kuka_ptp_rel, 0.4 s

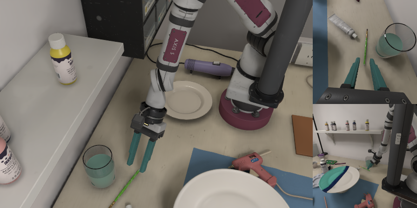R joints -49 36 127 117 22 22, 223 356 45, 8 51 -86, 99 -15 0, 30. Camera -3 730 721, 28 -64 -72, -91 -40 0

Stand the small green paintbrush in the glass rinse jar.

PTP_REL {A1 -0.62, A2 4.29, A3 -2.42, A4 4.78, A5 1.11, A6 -5.04}
